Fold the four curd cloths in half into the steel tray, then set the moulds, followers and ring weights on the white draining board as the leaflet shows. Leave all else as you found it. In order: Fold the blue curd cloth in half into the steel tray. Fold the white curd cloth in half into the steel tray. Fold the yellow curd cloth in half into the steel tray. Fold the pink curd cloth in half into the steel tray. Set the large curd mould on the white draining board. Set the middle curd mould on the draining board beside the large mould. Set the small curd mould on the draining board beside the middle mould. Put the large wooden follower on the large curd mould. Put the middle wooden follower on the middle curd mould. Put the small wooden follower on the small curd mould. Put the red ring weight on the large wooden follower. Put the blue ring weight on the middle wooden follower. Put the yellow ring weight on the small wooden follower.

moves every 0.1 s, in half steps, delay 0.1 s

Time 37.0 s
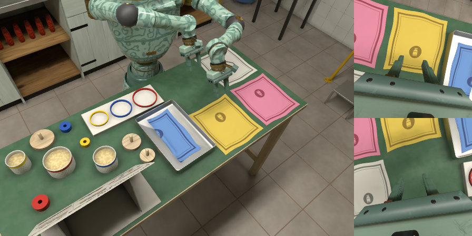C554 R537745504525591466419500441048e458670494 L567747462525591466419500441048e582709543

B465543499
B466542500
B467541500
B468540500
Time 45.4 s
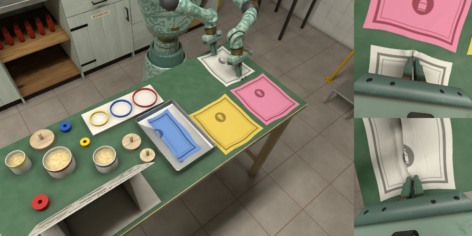C554 R570774564526590466420500440008e500687554 L601776522526590466420501440006e616724607

R498504501
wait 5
R500506500
hold
R500504500
hold
hold
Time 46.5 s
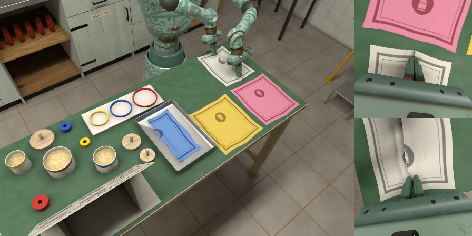C554 R570774564526590466420500440007e500687554 L601776522526590466420500440002e616724607

hold
hold
hold
hold
R500506500
hold
R500504500
hold
hold
hold
hold
hold
R500506500
hold
R500504500
hold
hold
hold
hold
hold
R500506500
hold
R500504500
hold
hold
hold
hold
hold
R500506500
hold
R500504500
hold
hold
hold
hold
hold
R500506500
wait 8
R500500500
hold
R500500500500500500495
hold
R500500500500500500510
hold
hold
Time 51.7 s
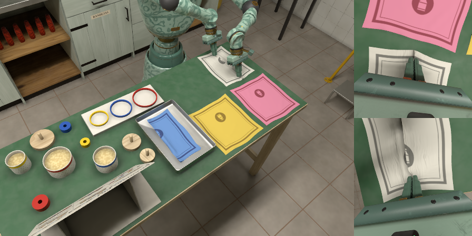C554 R570774564526590466420500440004e500687554 L601776522525591466420500440002e616724607

hold
R500500500500500500493
R500500500500500500493
R500500500500500500493
R500500500500500500495
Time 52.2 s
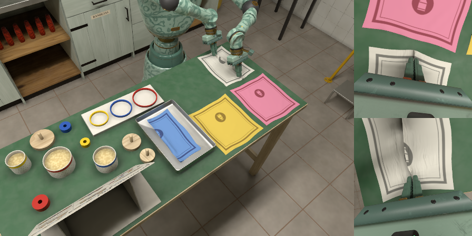C554 R570774564526590466420500440003e500687554 L601776522526591466420500440002e616724607

hold
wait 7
R500502500
R500502500501500502500
hold
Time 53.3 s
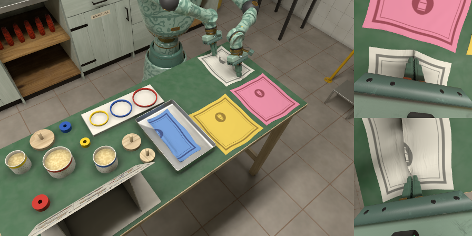C554 R570774564525590466420500440002e500687555 L601776522526591466420500440002e616724607

hold
R500496500 L501498502
R500490500 L501490502
R500480500500502500500 L500478500
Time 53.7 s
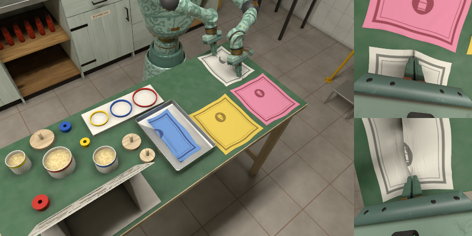C554 R570773564525591466420500440002e500687555 L601776522525591466420500440002e616724607

R498472501 L500470500
R498466501 L501464502500502500500
R500462500 L501462502
R500458500500502500500 L499456502500502500500
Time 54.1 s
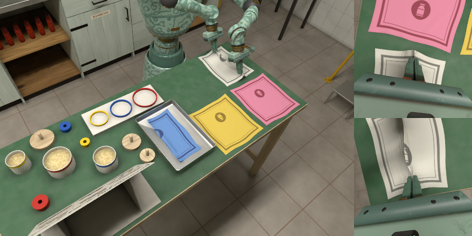C554 R570767564525591466420500440002e499683554 L601770522525591466419500441002e617722607

R500454500 L498454501
R500452500 L498452501
R500454500 L498452499
R499454498 L498454499
